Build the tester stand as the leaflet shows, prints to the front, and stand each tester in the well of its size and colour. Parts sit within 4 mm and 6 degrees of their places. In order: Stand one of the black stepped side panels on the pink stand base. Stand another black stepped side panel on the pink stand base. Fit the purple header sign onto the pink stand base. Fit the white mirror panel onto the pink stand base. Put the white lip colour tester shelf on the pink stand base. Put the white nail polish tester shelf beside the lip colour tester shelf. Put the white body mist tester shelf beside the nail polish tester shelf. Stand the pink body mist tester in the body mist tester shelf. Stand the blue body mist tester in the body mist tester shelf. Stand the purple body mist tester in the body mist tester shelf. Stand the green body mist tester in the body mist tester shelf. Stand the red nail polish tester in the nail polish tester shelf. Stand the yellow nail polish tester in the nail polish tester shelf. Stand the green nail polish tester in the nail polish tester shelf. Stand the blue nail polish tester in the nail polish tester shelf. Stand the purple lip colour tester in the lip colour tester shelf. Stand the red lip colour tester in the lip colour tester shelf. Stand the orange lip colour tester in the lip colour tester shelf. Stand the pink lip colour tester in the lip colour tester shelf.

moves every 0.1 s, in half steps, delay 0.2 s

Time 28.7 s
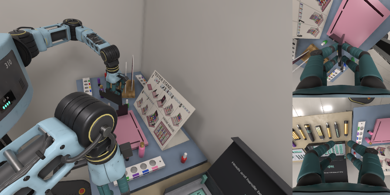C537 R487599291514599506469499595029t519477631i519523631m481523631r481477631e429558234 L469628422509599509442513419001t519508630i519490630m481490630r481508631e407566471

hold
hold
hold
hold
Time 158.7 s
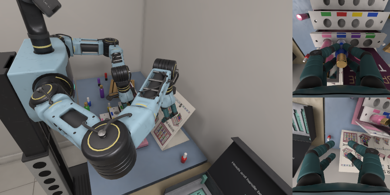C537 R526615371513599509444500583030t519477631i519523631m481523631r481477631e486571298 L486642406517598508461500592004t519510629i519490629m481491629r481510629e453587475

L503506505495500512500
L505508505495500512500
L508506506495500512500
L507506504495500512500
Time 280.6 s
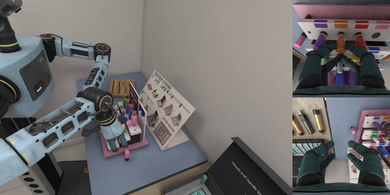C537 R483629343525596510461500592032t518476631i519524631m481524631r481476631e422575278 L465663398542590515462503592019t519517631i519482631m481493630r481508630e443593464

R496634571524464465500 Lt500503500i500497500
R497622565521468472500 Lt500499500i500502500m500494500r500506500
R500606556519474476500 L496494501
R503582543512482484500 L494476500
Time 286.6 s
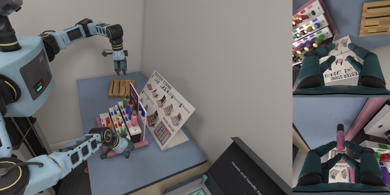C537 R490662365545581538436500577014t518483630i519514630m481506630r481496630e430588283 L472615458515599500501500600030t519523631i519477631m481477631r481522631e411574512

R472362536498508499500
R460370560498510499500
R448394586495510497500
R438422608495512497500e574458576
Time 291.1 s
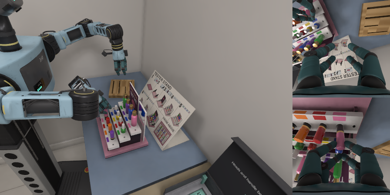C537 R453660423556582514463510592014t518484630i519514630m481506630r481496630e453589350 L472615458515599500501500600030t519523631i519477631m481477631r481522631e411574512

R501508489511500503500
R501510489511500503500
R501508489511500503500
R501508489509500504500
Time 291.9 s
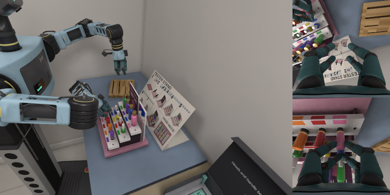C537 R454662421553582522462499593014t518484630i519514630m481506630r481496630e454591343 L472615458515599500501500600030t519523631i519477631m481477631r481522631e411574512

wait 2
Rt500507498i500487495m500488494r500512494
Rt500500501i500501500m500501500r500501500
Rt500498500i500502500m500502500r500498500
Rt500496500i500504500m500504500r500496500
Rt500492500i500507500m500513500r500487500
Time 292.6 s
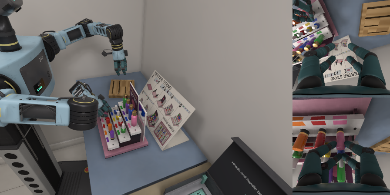C537 R454663421552582523462498593015t518483630i519514631m481507630r481496631e454591342 L472615458515599500501500600030t519523631i519477631m481477631r481522631e411574512

Rt501491500i500508500m500513500r500484500
Rt501496500i500505500r500486500
Rt501502500m500506500r500491500
R495486495
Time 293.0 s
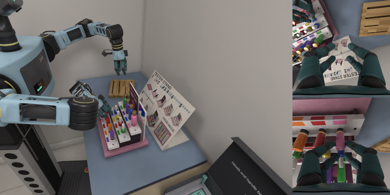C537 R454663421552582523462498593031t518474630i519522631m481519631r481483631e454591342 L472615458515599500501500600030t519523631i519477631m481477631r481522631e411574512

R488466493
R488440485499500502500
R494420470496500507500
R503404449493500512500t500487500i500513500m500513500r500487500e504438439 Le502502499
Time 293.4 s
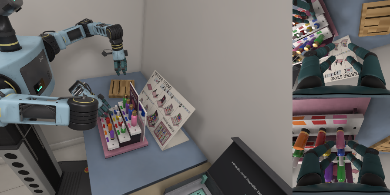C537 R454661420552582523462498593029t519477630i519523631m481522631r481477631e454591342 L472615458515599500501500600030t519523631i519477631m481477631r481522631e411574512

R509394425491500515500t500475500i500525500m500525500r500475500e499430409
R512394412491500515500e489430397
R512402412493500512500t500485500i500516500 Le498494501
R509420425494500510500
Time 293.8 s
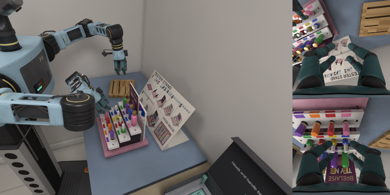C537 R454646413547586520462499593049t519467631i519532631m481532631r481468631e455582333 L472615458515599500501500600030t519523631i519477631m481477631r481522631e411574512

R508438444494500508500m500503500
R505460464496500507500
R503478479
hold
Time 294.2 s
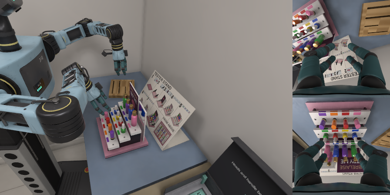C537 R456631400541589517462500593079t519452631i519547631m481547631r481453631e451572316 L471615458515599500501500600030t519523631i519477631m481477631r481522631e411573512

hold
hold
hold
hold
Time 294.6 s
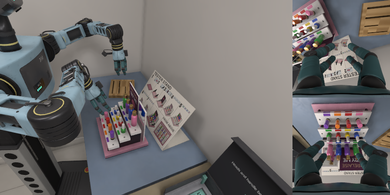C537 R456629398540590517462500592079t519452631i519547631m481548631r481453631e451572315 L472615458515599500501500600030t519523631i519477631m481477631r481522631e411573512

hold
hold
hold
hold
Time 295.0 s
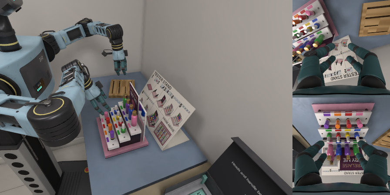C537 R456629398540590517462500593079t519452631i519548631m481548631r481453631e451572315 L472615458515599500501500600030t519523631i519477631m481477631r481522631e411573512

hold
hold
hold
hold
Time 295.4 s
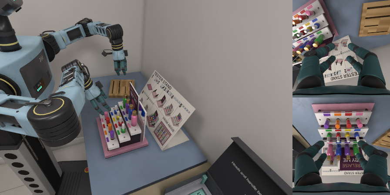C537 R456629398540590517462500593079t519452631i519548631m481548631r481453631e451572315 L472615458515599500501500600030t519523631i519477631m481477631r481522631e411573512

done
